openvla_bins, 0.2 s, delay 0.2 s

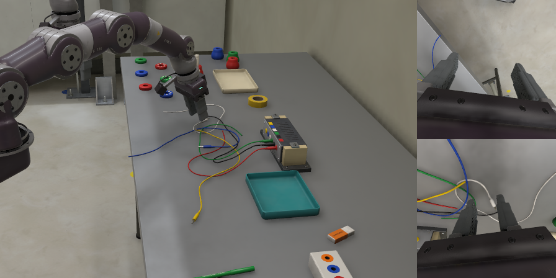R -30 -76 1643, 21 76 62, -63 -38 68, 36. L -353 -174 1435, -4 89 46, -86 -26 44, 94. Camera 727, 3 -89 -46

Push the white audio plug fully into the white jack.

128 128 131 129 119 122 98 128 128 128 128 128 128 255
